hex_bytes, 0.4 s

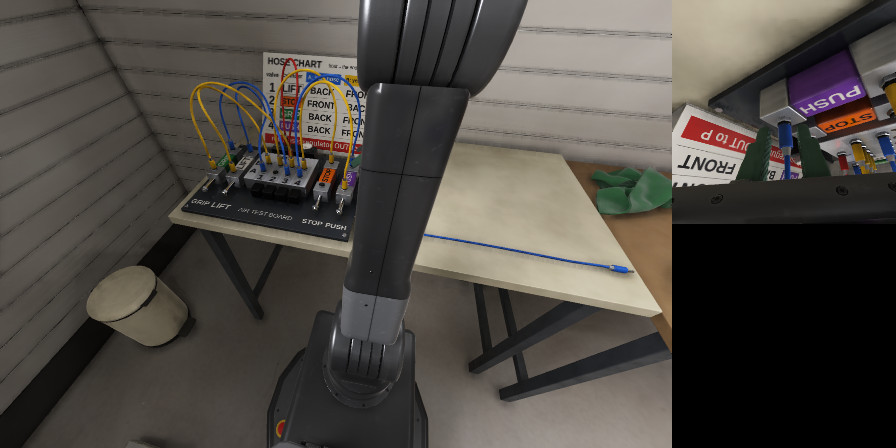R 68 420 625, -46 77 44, -70 -1 -72, 25. Base. Head 13 48. Camera 506, 0 74 67, 100 0 0

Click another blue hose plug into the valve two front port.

93581D68479E8B8AF6C4A800800800800800
